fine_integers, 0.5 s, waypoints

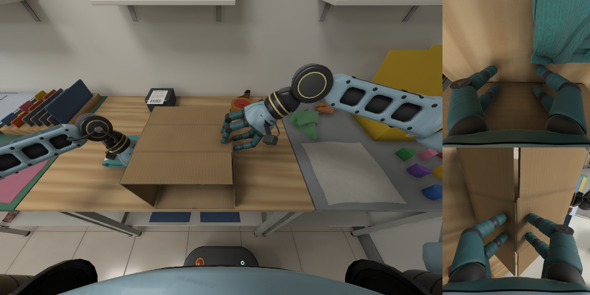R 410 -27 182, 0 66 -75, 0 75 66, 30, tips 18 -23 131, 19 23 131, -19 23 131, -19 -23 131. L 409 248 23, 0 -38 -93, 100 0 0, 60, tips 18 38 131, 19 -38 131, -19 -38 131, -19 38 131. Base. Head 0 52. Camera 128 1 498, 62 0 -78, 0 -100 0
40992,-2717,18175,-54,29354,11066,3032,1826,-2312,13095,1857,2340,13057,-1857,2322,13066,-1857,-2264,13072,40876,24788,2318,20110,20081,-3996,5976,1846,3814,13082,1857,-3782,13110,-1857,-3798,13147,-1857,3779,13054,0,0,0,11,9001

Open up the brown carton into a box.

41005,-2229,17908,-50,29406,10925,2972,1872,-2310,13090,1857,2305,13019,-1857,2280,13028,-1857,-2217,13073,40938,24615,2499,19900,19879,-4323,6043,1846,3843,13070,1857,-3841,13123,-1857,-3814,13054,-1857,3812,13165,-2,22,1,12,9003
